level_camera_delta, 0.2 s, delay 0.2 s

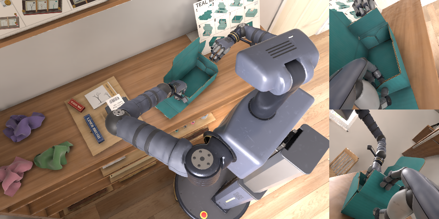R 254 1069 821, -54 70 -46, -54 -71 -45, 47, tips 15 16 124, 24 78 125, 6 78 125, -10 40 66, -22 39 60. L 77 1139 644, 15 99 0, -53 8 -85, 0, tips 18 -35 106, 20 -49 107, 6 -45 63, -10 -43 56, -22 -42 51. Base. Camera 1171, -1 90 44, 100 1 0

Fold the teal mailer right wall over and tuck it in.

R481514483500500500501t500500500i500503500m500500500r500500500l500500500 L501504498499500499500t504488495i503512489m500500500r500500500l500500500 B500500500
